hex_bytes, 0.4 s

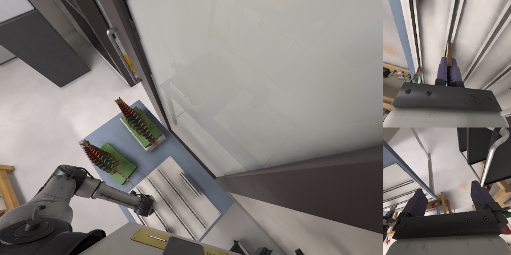R 317 735 -322, -14 95 -28, 60 -14 -79, 94. L -248 907 -128, -14 98 -14, 72 20 67, 6. Camera 980, 0 93 37, 100 0 0

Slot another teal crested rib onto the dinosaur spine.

8008008008008008000008567BA5337FD80976DFFF
